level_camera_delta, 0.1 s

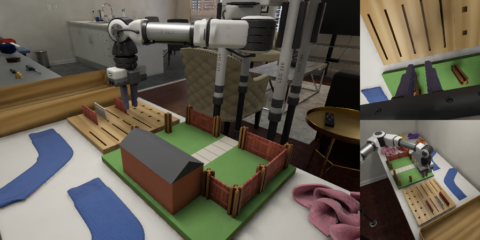R -160 275 691, 0 100 0, 73 0 69, 20. Base. Camera 406, 0 43 90, 100 0 0

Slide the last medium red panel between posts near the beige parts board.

R478505550500500500500
